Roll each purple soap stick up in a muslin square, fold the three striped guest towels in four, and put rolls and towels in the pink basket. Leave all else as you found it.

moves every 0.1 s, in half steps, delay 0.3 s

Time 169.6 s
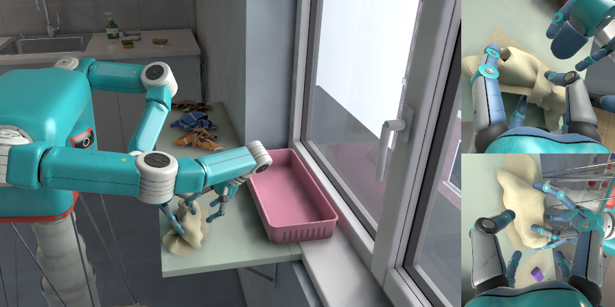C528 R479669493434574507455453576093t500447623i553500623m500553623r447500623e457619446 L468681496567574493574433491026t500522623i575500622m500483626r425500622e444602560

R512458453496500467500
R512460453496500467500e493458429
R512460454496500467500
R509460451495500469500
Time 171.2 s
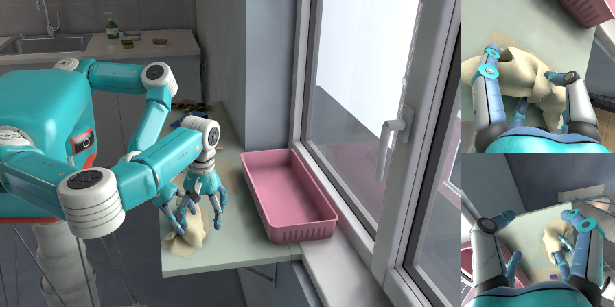C528 R483650454500600500437500578093t500447623i553500623m500553623r447500623e441600394 L468681496567574493574433491026t500522623i575500622m500483626r425500622e444602560

hold
hold
hold
hold
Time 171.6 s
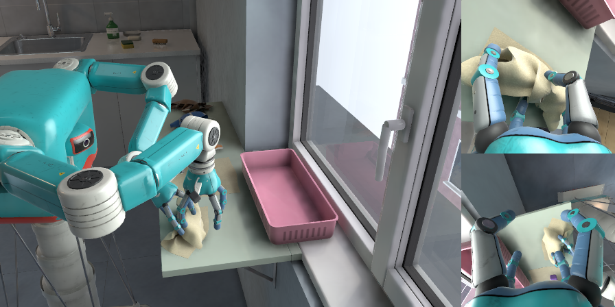C528 R483650454500600500437500578093t500447623i553500623m500553623r447500623e441600394 L468681496567574493574433491026t500522623i575500622m500483626r425500622e444602560

hold
hold
hold
hold
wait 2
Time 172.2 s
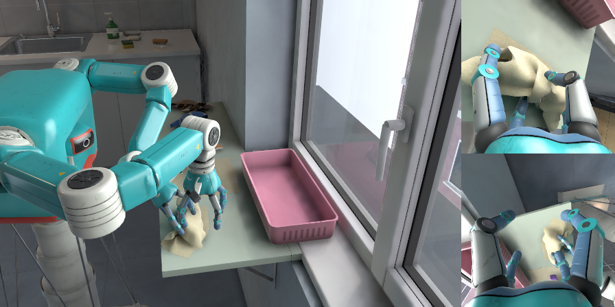C528 R483650454500600500437500578093t500447623i553500623m500553623r447500623e441600394 L468681496567574493574433491026t500522623i575500622m500483626r425500622e444602560

hold
hold
hold
hold
hold
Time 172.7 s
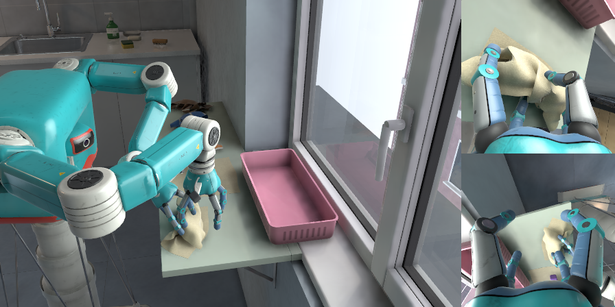C528 R483650454500600500437500578093t500447623i553500623m500553623r447500623e441600394 L468681496567574493574433491026t500522623i575500622m500483626r425500622e444602560

hold
hold
hold
hold
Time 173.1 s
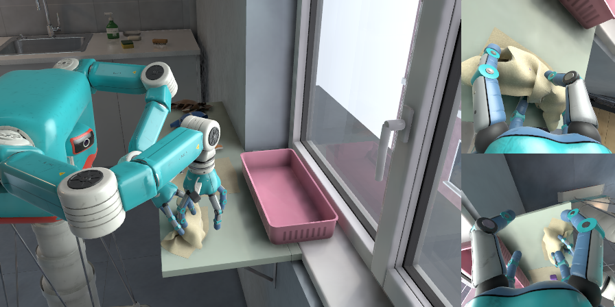C528 R483650454500600500437500578093t500447623i553500623m500553623r447500623e441600394 L468681496567574493574433491026t500522623i575500622m500483626r425500622e444602560

L500496500500500504500
L502496501501500512500
L502496501500500518500
L503496499501500521500
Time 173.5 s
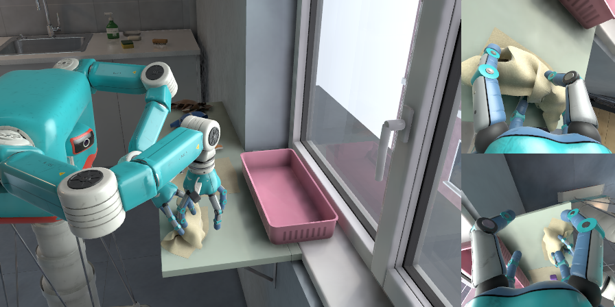C528 R483650454500600500437500578093t500447623i553500623m500553623r447500623e441600394 L468681496566575493575434491026t500522623i575500622m500483626r425500622e444602560

L503496499502500523500
L503494499504500524500
L502496501504500524500
L503496499502500523500
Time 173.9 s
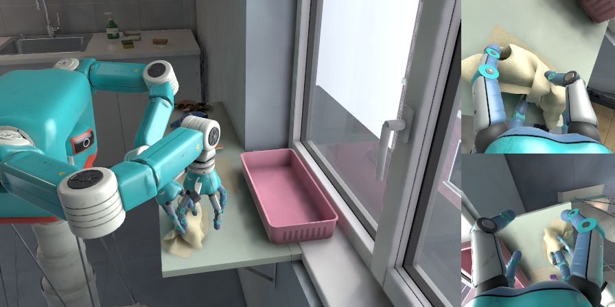C528 R483650454500600500437500578093t500447623i553500623m500553623r447500623e441600394 L469681496553585494584447491026t500522623i575500622m500483626r425500622e445602563

L503498499502500523500
L503498499502500523500
L503500499502500523500
L503502499504500522500
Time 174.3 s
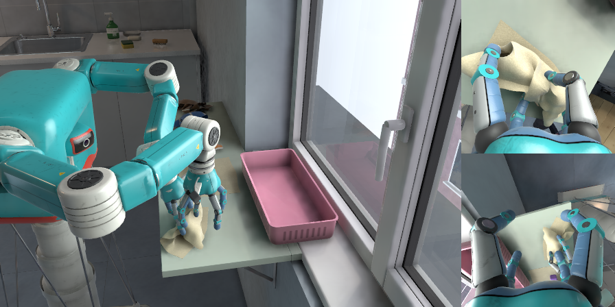C528 R483650454500600500437500578093t500447623i553500623m500553623r447500623e441600394 L469682497536593496592463490026t500522623i575500622m500483625r425500622e446603565

L503502499504500522500
L501500498503500521500
L501500498500502518500
L501500498501500512500
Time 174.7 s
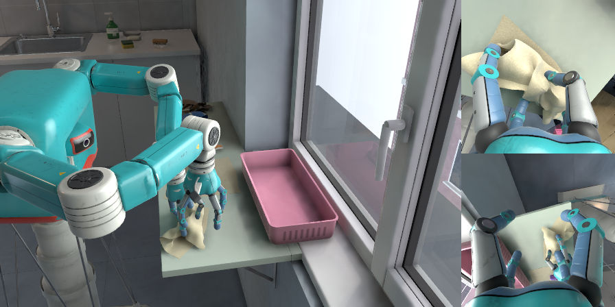C528 R483650454500600500437500578093t500447623i553500623m500553623r447500623e441600394 L470683497519598498598481489026t500522623i575500622m500483625r425500622e445606564

L500500500502500505500
hold
L497498501500500500500
hold
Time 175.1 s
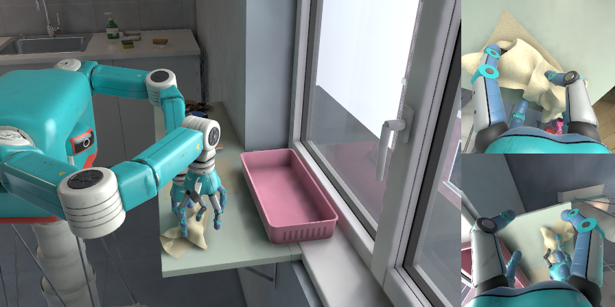C528 R483650454500600500437500578093t500447623i553500623m500553623r447500623e441600394 L470683497509600499599491488026t500522623i575500622m500483625r425500622e445609563

hold
hold
hold
hold
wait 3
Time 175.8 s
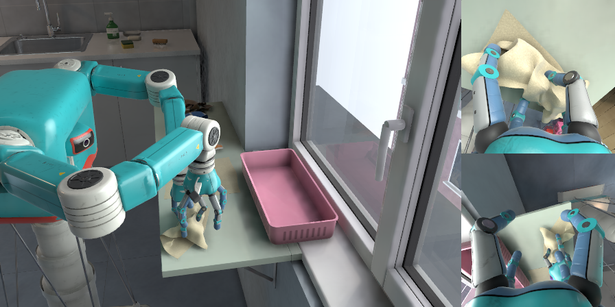C528 R483650454500600500437500578093t500447623i553500623m500553623r447500623e441600394 L470683497509600499599491488026t500523624i575500622m500484625r425500622e445609563

hold
hold
hold
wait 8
L498496499e500518504
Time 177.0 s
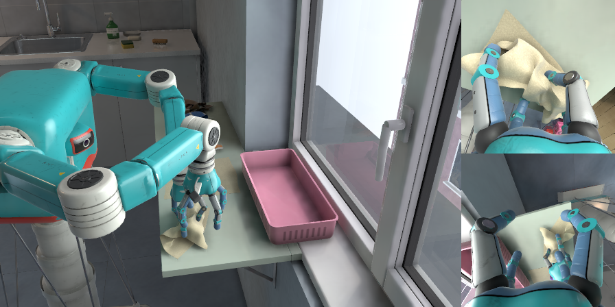C528 R483650454500600500437500578093t500447623i553500623m500553623r447500623e441600394 L470683497509600499599491488026t500523624i575500622m500484625r425500622e445609563

Le499536506
Le497544510
R498498499 L498496499499500497500e496540512
L498496499499498493500e498524508
L498496499500496487500
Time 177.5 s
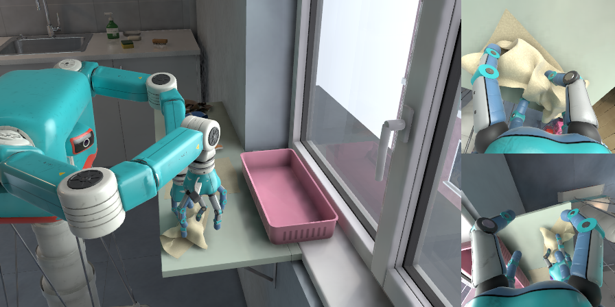C528 R483650454500600500438500578093t500447623i553500623m500553623r447500623e441599394 L470683497509600499599491489026t500523624i575500622m500484625r425500622e445615565

L499496502499494479500
L497496501499494475500
L497498501497494474500
L499498502497492474500
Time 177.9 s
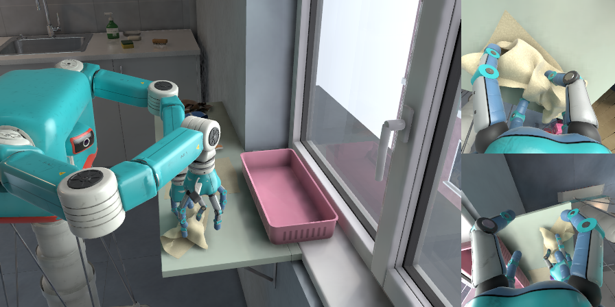C528 R483650453500600500437500578093t500447623i553500623m500553623r447500623e441600394 L470683497516599499598484491026t500523624i575500622m500484625r425500622e445617567

L499498502499492475500
L497498501500494473500
L497498501500494473500
L498498499500494473500e498486481
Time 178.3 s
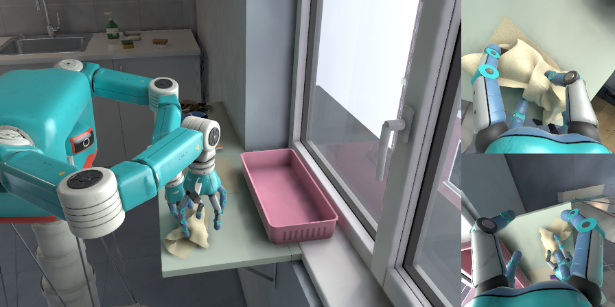C528 R483650453500600500437500578093t500447623i553500623m500553623r447500623e441600394 L471683497536593499593464496026t500523624i575500622m500484625r425500622e445616567

L498500499500494473500
L498500499502492474500
L499500502502492474500
L500500500502494474500
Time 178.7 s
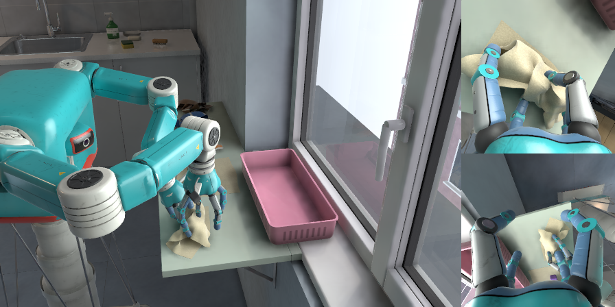C528 R483650453500600500438500578093t500447623i553500623m500553623r447500623e441600394 L471683497554584501584446501026t500523624i575500622m500484625r425500622e445614564

L498502499503494472500
L498500499502494474500
L500500500501496480500
L500500500500498487500
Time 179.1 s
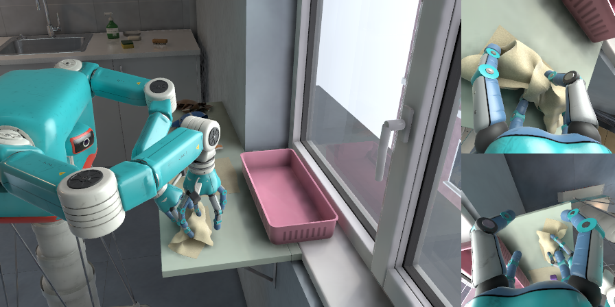C528 R483650453500600500437500578093t500447623i553500623m500553623r447500623e441600394 L471684497570572505571430504026t500523624i575500622m500484625r425500622e443616559

L497498501499498493500
hold
hold
hold
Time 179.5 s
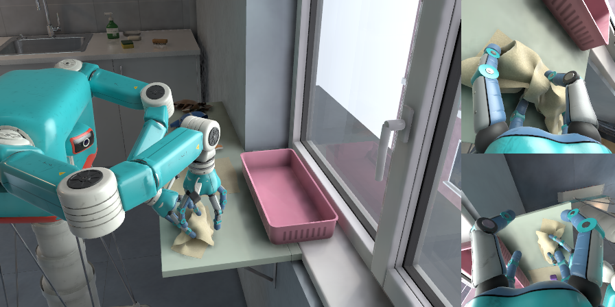C528 R483650453500600500437500578093t500447623i553500623m500553623r447500623e441600394 L472684497579561507561421506026t500523624i575500622m500484625r425500622e442617556

L498494499t500483492i503500499m500526484r497500499
L496492500t500495497i510500495m500508494r491500496
L493490501t500508499i518500489m500488497r486500492
L493490501t500512500i515500490m500483498r484500490
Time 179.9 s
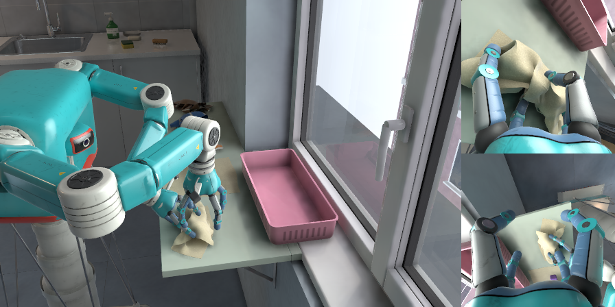C528 R483650453500600500437500578093t500447623i553500623m500553623r447500623e441600394 L472684497579561507561421506026t500523624i576500622m500484625r425500622e442617556

L492488498t500513500i511500492m500480499r487500491
L489486499t500507500i507500494m500486500r490500493
L485486499t500502500m500495500
L485484499
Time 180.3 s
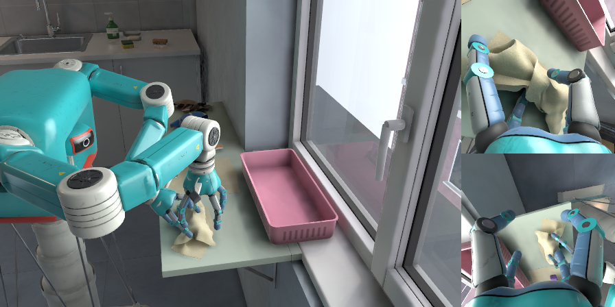C528 R483650453500600500437500578093t500447623i553500623m500553623r447500623e441600394 L470682497579561507561421506049t500533623i592500612m500470623r409500613e442616556

L483484498
L483482498
L483474503497498510500
L483468507493494519500
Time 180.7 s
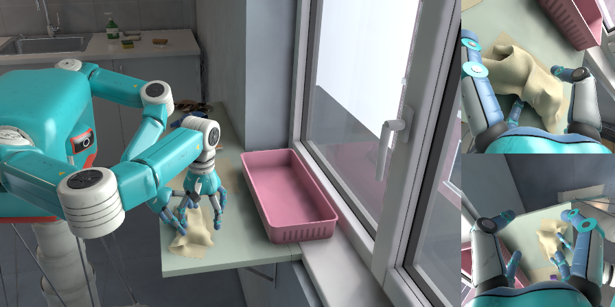C528 R483650453500600500437500578093t500447623i553500623m500553623r447500623e441600394 L467679497579561507561421506057t500535623i596500608m500465623r404500608e442615556

L484466510490492524500
L485466513488490528500
L488472519488484523500e509488531
L494478526488480519500
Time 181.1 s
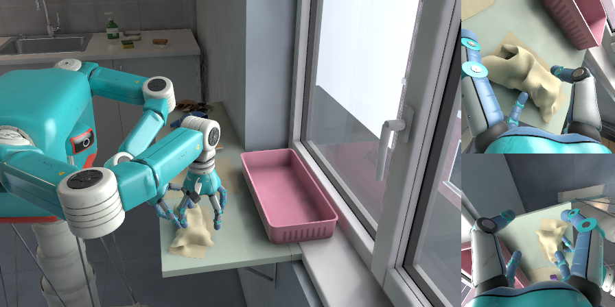C528 R483650453500600500437500578093t500447623i553500623m500553623r447500623e441600394 L464674498570571507570429512056t500535623i596500608m500465623r404500608e444612560

L496482530487476516500
L496484531487474516500
L496486531487474516500
L496486531487476516500
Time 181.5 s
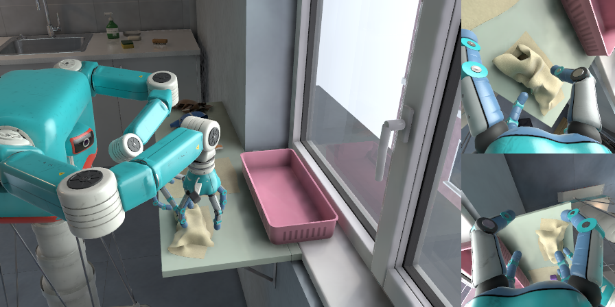C528 R483650453500600500437500578093t500447623i553500623m500553623r447500623e441600394 L462669503557582508577443529056t500535623i596500608m500465623r404500608e446611568

L497486532487476516500
L496484534487476516500
L495484533489474517500
L496486531489474517500
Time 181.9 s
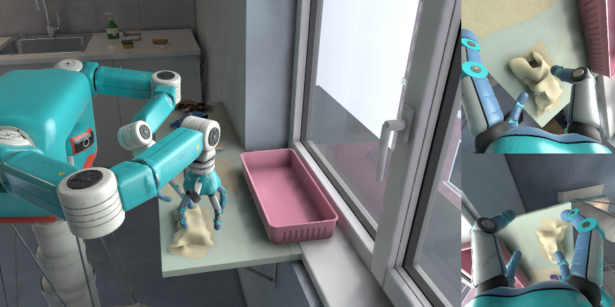C528 R483650453500600500437500578093t500447623i553500623m500553623r447500623e441600394 L461667510545589509576457549056t500535623i596500608m500465623r404500608e447613577

L496486530487476516500
L497484532488476514500
L496484534488476514500
L496486531487476516500
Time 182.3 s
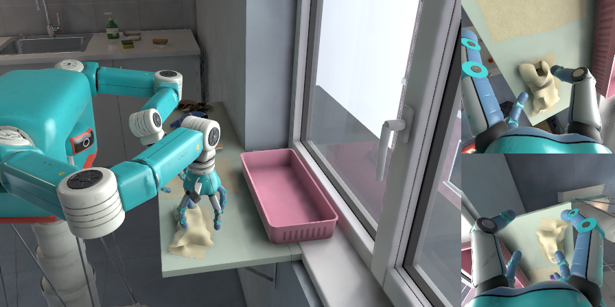C528 R483650453500600500437500578093t500447623i553500623m500553623r447500623e441600394 L460664518531595508569472566056t500535623i596500608m500465623r404500608e447615585

L496490525491480513500
L498492517494488508500
L498494508496494503500
L497496501
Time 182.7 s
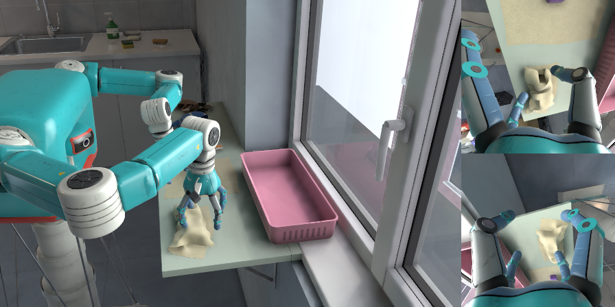C528 R483650454500600500437500578093t500447623i553500623m500553623r447500623e441600394 L459662524519598504559485579056t500535623i596500608m500465623r404500608e445616594

hold
hold
hold
Rt500497501i506500500m500503501r493500500
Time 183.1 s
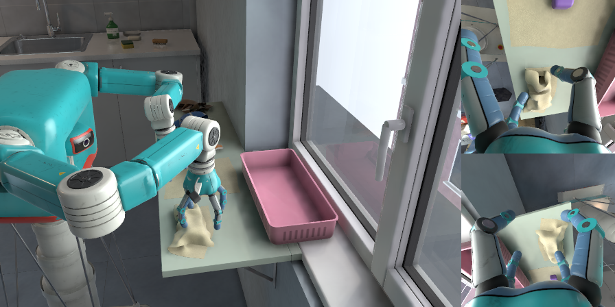C528 R483650453500600500438500578093t500447623i553500623m500553623r447500623e441600394 L459661525518598503557487581056t500535623i596500608m500465623r404500608e445617595

Rt500491502i519500498m500509502r483500498
Rt500485501i531500493m500516501r468500493
Rt500485500i534500488m500516500r467500489
Rt500489499i527500488m500511499r476500489
Rt500494499i516500491r487500492
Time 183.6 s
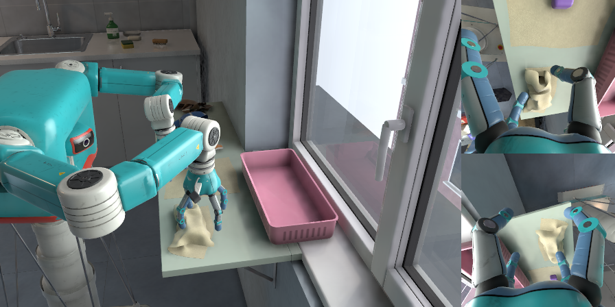C528 R483650453500600500437500578104t500441625i563500623m500559624r437500623e441600394 L459661525518598503557487581056t500535623i596500608m500465623r404500608e445617595

Rt500498499r492500494
Ri503500498
R497498501t500504500m500496500r497500497 L500498500t500496500m500504500
R496504504500502500500t500512500m500488500 L508502497499496502500t500488500m500512500
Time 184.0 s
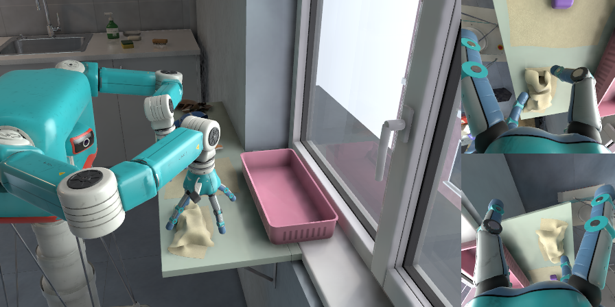C528 R483650453500600500437500578126t500427624i595500610m500572623r407500611e441600394 L459661525518598503557487581056t500535623i596500608m500465623r404500608e445617595

R495514511r499500499 L518504496499490506500t500488500
R491524518500502500500t500510499m500490499 L527508491498486508500t500488500m500512500
R489530521500504500500t500507499m500490499e507510508 L535510488496484509500t500492500m500509500
R488532523500506500500t500506500m500489500 L539512488496482509500t500495498i499500501m500507498r501500501
